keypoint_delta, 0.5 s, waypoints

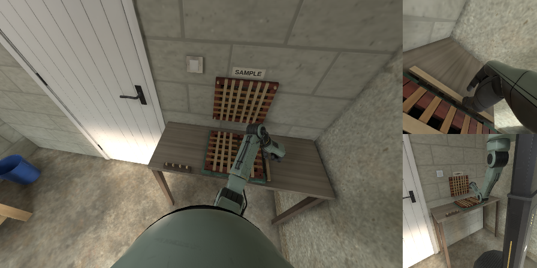R 394 741 465, 8 100 -1, 98 -8 -18, 8, tips 20 37 149, 21 75 150, 8 52 89, -14 49 79. Base. Head 1 49. Camera 796, 0 76 66, 100 0 0

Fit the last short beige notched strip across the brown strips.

R496511500499500501508498499t500500500i500499500m500500499r500500500 B500500500 E500501
